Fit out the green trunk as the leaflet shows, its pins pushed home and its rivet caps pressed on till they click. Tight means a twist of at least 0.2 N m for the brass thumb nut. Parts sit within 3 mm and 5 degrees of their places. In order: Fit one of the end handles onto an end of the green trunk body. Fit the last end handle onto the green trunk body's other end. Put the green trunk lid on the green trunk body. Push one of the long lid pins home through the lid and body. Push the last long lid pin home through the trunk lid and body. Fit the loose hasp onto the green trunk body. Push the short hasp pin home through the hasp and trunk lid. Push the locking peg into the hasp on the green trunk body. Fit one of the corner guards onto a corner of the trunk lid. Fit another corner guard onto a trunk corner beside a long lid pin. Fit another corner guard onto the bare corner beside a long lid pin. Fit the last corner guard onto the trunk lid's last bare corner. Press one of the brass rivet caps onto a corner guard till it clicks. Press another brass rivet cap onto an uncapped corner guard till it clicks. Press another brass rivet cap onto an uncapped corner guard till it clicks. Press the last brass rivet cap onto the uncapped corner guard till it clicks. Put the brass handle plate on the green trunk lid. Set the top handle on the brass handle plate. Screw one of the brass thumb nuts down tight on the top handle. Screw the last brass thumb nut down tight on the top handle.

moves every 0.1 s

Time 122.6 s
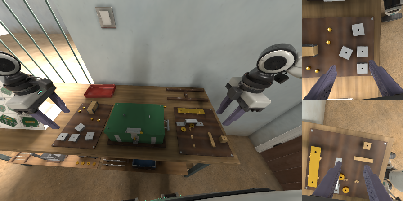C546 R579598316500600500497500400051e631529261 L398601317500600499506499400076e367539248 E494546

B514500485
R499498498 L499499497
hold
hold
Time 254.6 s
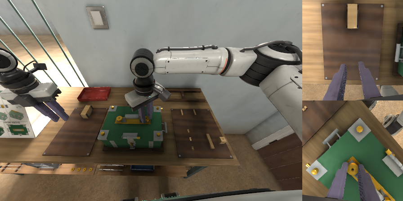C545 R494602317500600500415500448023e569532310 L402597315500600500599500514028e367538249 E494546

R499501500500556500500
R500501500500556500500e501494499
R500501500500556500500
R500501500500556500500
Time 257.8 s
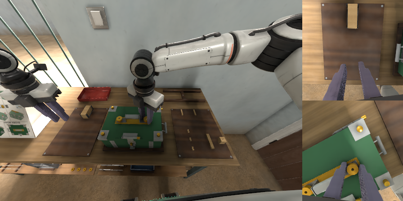C545 R494602317500600500585500447029e567520308 L402597315500600499599500514028e367538249 E494546

R500500500500448500500e501505501
R500500501500448500500
R500500500500448500500
R500500500500448500500
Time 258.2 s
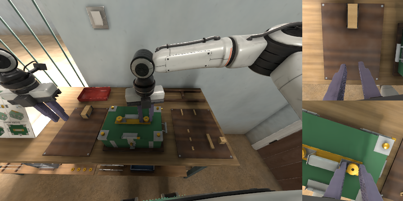C545 R494602317500600500597501523029e568523308 L402597315500600499599500514028e367538249 E494546

R500500500500448500500e500504501
R500501500500448500500
R500500500501448500500
R500500500501448500500
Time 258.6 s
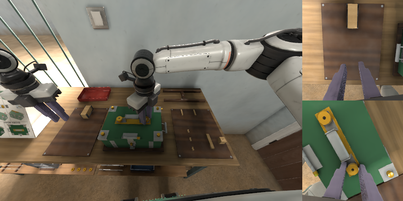C545 R494602317500600500553500585029e569526309 L402597315500600499599500514028e367538249 E494546

R500500500500448499500e498504501
R500500500500448499500
R500500500500448500500e500501500
R500500500500448500500
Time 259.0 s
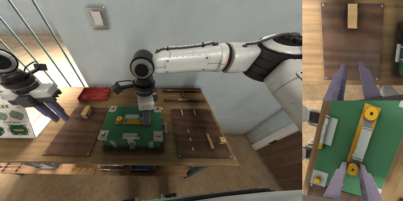C545 R494602317500600500477500597029e568527309 L402597315500600499599500514028e367538249 E494546

R500500500501448500500
R500500500500448500500
R500500500500448500500e502502500
R500500500500448500500
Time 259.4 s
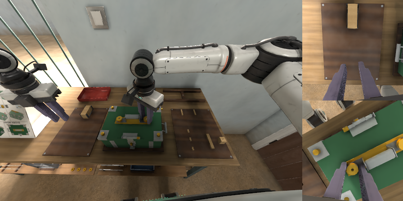C545 R494602317500600500415500552029e569529309 L402597315500600499599500514028e367538249 E494546

R500500500500448500500
R500500500500448500500
R500500501501452500471e501501500
R500500500501470500500
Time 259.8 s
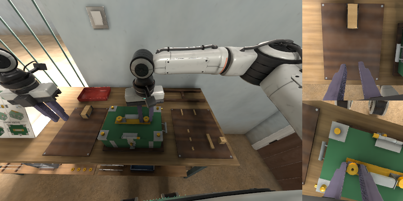C545 R494602317500600500401500483029e569531309 L402597315500600499599500514028e367538249 E494546

R500500500500489500500
hold
hold
hold
R500500500500522500500
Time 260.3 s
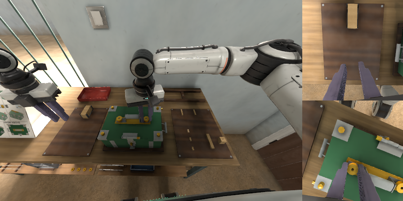C545 R494602317500600500402500479023e569530309 L402597315500600499599500514028e367538249 E494546

R500500500500544501500
R500501500500552501500e502495499
R500501500500552500500
R500500500500552500500
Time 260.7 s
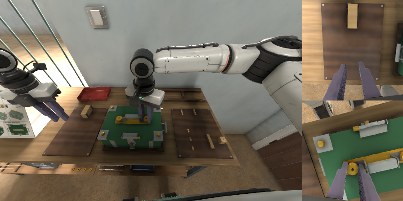C545 R494601317500600500412500548023e569529309 L402596315500600499599500514028e367538249 E494546

R500500500500552500500
R500500500500552500500e499496500
R500500500500552501500
R500500500500552501500e500494499
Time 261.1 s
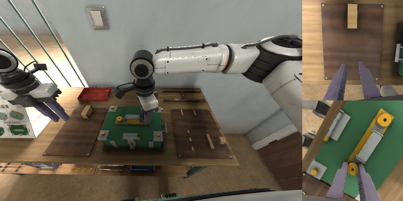C545 R494602317500600500472500596023e569528309 L402597315500600500599500514028e367538249 E494546

R500500500500552500500
R500500500500552500500
R500500500500552500500e499493499
R500500500500552500500
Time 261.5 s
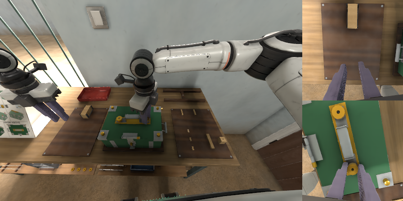C545 R494602317500600500548500588023e568525309 L402597315500600499599500514028e367538249 E494546

R500501500500552500500
R500500500500552500500e500495499
R500500500500552501500
R500500500500552501500e499494499
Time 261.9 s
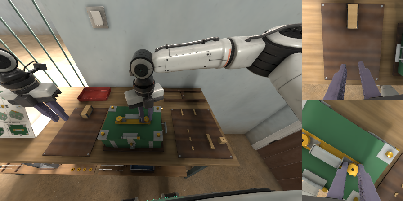C545 R494602317500600500596500528023e568523308 L402597315500600499599500514028e367538249 E494546

R500500500500552500500
R500501500500552500500e500492498
R500501500500552501500
R500501500500552501500
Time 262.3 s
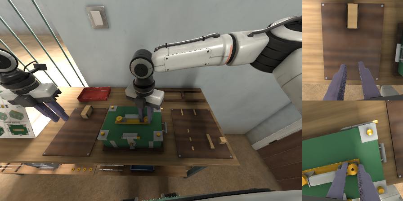C545 R494602317500600500588500452023e567520308 L402597315500600499599500514028e367538249 E494546

R500500500500552501500e499492498
R500500500500552500500
R500501500500549500510
R500500500500531500506
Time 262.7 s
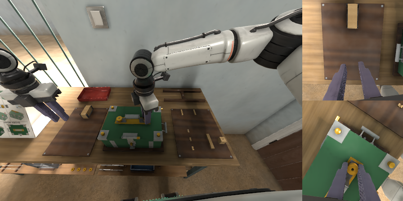C545 R494602317500600500530500405023e566517307 L402597315500600499599500514028e367538249 E494546

hold
hold
R500500500500496500500
R500500500500477500500
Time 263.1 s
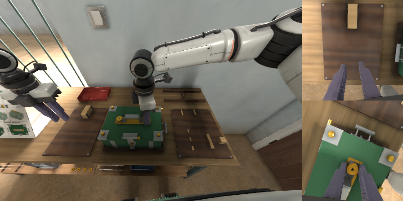C545 R494602317500600500523500403029e566517307 L402597315500600499599500514028e367538249 E494546

R500500500500455500500e502504501
R500500500500445500500
R500500500500444500500
R500501500500444500500e502508502
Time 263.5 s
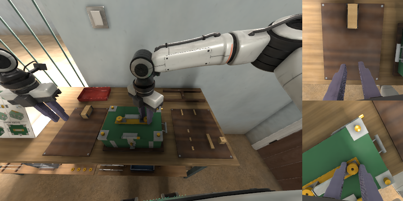C545 R494602317500600500583500444029e567520308 L402597315500600499599500514028e367538249 E494546

R500500501500444500500
R500500500500444500500
R500500500500444500500e501505501
R500500500501444500500
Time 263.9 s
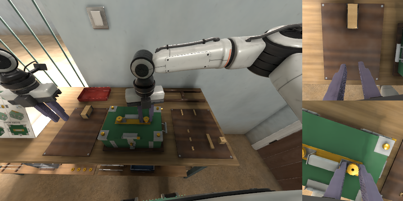C545 R494602317500600500597500525029e568523308 L402597315500600499599500514028e367538249 E494546

R500500500501444500500
R500500500500444499500
R500500500500444499500e498505501
R500500500500444500500
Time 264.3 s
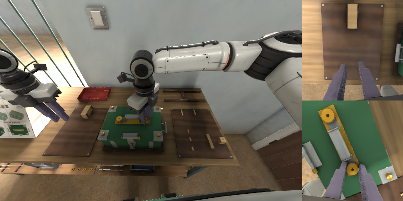C545 R494602317500600500546500589029e568526309 L402597315500600499599500514028e367538249 E494546

R500500500500444500500e502502500
R500500500500444500500
R500500500500444500500
R500500500501444500500e500505501
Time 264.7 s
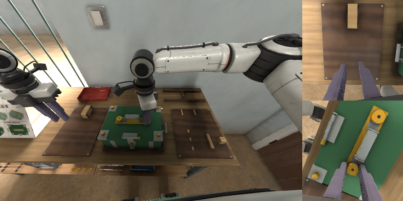C545 R494602317500600500464500593029e569528309 L402597315500600499599500514028e367538249 E494546

R500500500501444500500
R500500500500444500500e500501500
R500501500500444500500
R500500500500444500500
